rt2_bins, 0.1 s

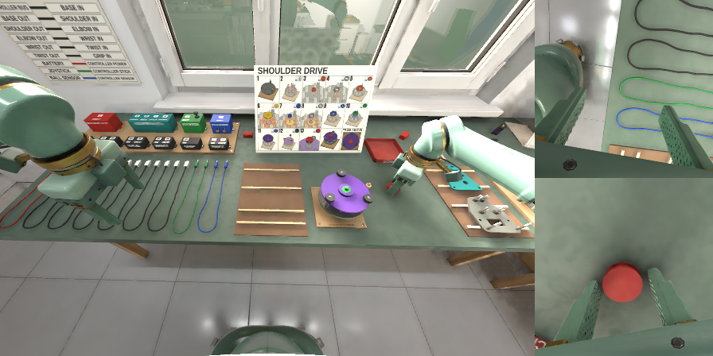R 564 -421 16, -1 1 -100, -75 66 1, 50. L 410 298 172, 0 0 -100, 100 -9 0, 77. Base. Head 0 51. Camera 212 0 495, 63 0 -78, 0 -100 0

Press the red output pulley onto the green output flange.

0 128 128 128 128 128 128 255 128 128 128 128 128 128 77 128 128 128 128 128
